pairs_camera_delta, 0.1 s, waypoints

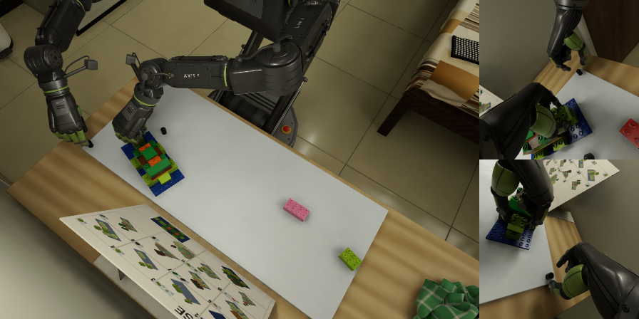R -435 -67 940, -3 46 89, 29 85 -44, 19, tips 15 23 124, 15 70 126, 6 44 74, -10 40 66, -22 39 59. L -291 -66 932, -2 47 88, 79 -54 30, 15, tips 15 -26 124, 15 -67 125, 6 -45 63, -10 -42 56, -22 -42 51. Base. Camera 877, 3 -46 -89

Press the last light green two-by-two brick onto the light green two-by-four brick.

R: position x=+0 y=-1 z=+0 rotation rx=+0.1 ry=-0.4 rz=+0.0 grip=-1 thumb thumb_x=+0 thumb_y=+0 thumb_z=+0 index index_x=+0 index_y=+0 index_z=+0 middle middle_x=-1 middle_y=+0 middle_z=+0 ring ring_x=+0 ring_y=+0 ring_z=+0 little little_x=+0 little_y=+0 little_z=+0 | L: position x=+0 y=+2 z=+3 rotation rx=-0.4 ry=-0.1 rz=+0.4 grip=-15 thumb thumb_x=+1 thumb_y=-14 thumb_z=-4 index index_x=+2 index_y=+15 index_z=-4 middle middle_x=+0 middle_y=+0 middle_z=+0 ring ring_x=+0 ring_y=+0 ring_z=+0 little little_x=+1 little_y=+1 little_z=+1 | base forward=+0 left=+0 turn_left=+0.0
